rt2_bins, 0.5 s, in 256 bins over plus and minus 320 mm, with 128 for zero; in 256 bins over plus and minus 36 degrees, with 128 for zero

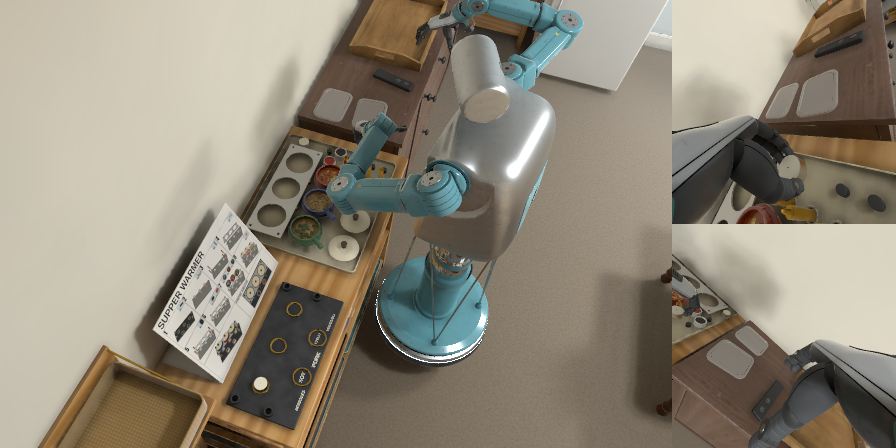R 360 -443 338, 0 0 -100, 99 17 0, 96, tips 15 -12 123, 21 106 124, 4 106 125. L 430 -94 118, 0 -1 -100, -87 49 -1, 31, tips 15 -22 124, 24 -68 125, 6 -68 125. Base. Camera -125 1131 1579, 26 -50 -82, -86 -51 3

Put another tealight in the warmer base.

0 128 128 128 128 128 128 0 128 128 128 128 128 128 128 128 128 123 177 137 127 128 184 212 128 128 128 128 128 128 128 128 128 128 128 128
